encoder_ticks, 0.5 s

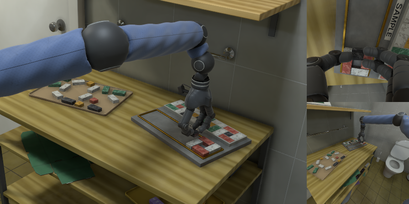R joints 114 42 -131 61 -78 27 109, 911 -598 64, -1 1 -100, 100 -6 -1, 20, tips 0 -22 159, 15 20 160, -15 20 160. Torso joints 540. Base. Camera -149 -1284 793, 69 57 -44, 66 -75 5
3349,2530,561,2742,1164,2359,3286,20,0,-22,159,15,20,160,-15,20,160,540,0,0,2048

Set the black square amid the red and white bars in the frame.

3335,2541,552,2695,1163,2358,3301,5,0,-19,157,15,18,159,-15,18,159,540,0,0,2048
